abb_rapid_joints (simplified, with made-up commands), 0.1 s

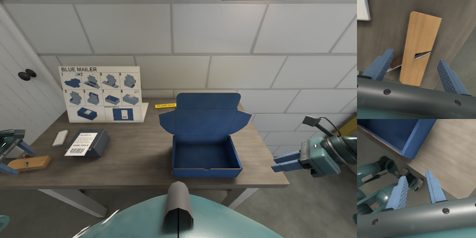R joints 56 106 -69 132 113 -52 -25, 304 -312 979, 19 49 -85, 69 -68 -24, 33. L joints 51 84 -66 69 92 -75 -98, 370 630 880, 0 -1 -100, -99 -14 0, 81. Torso joints 418. Base. Head 0 43. Camera 112 0 1351, 73 0 -68, 0 -100 0
T_ROB_R: MoveAbsJ [55.6,105.6,-69.2,132.0,113.5,-52.4,-25.1], v10, fine, tool0;
T_ROB_R: g_MoveTo 33.4;
T_ROB_L: MoveAbsJ [50.8,83.6,-65.6,68.9,92.2,-74.9,-98.0], v10, fine, tool0;
T_ROB_L: g_MoveTo 80.9;
Set_torso [417.7];
Set_base [0.0,0.0,0.0];
Set_head [-0.1,43.0];

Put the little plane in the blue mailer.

T_ROB_L: MoveAbsJ [48.5,82.5,-66.6,69.2,92.4,-71.6,-96.5], v150, fine, tool0;
T_ROB_L: g_MoveTo 56.0;
Set_base [-0.2,-0.1,0.0];
Set_head [0.0,42.9];
